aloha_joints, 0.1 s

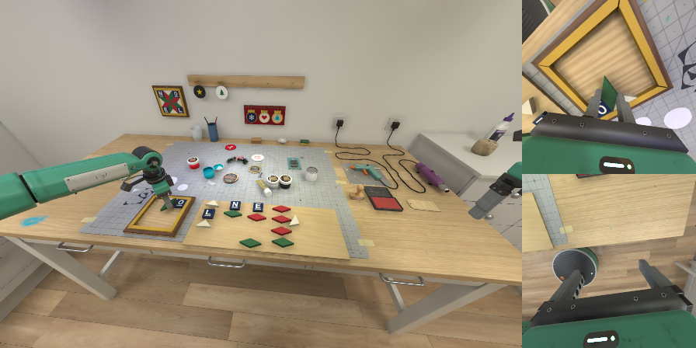R joints 100 90 -76 113 -80 113 -155, 408 -525 262, 0 0 -100, 0 -100 0, 110. L joints 92 58 -103 91 -89 79 -16, 617 397 42, 0 0 -100, 75 66 0, 29. Torso joints 622. Base. Camera 141 2 563, 79 3 -61, 3 -100 0
[1.608, 1.012, -1.794, 1.592, -1.554, 1.379, -0.277, 0.26, 1.750, 1.570, -1.320, 1.972, -1.397, 1.967, -2.706, 1.00, 0.622, 0.000, 0.000, 0.000]

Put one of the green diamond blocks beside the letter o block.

[1.595, 1.008, -1.796, 1.585, -1.560, 1.366, -0.280, 0.21, 1.750, 1.570, -1.320, 1.972, -1.397, 1.967, -2.706, 1.00, 0.622, 0.000, 0.000, 0.000]
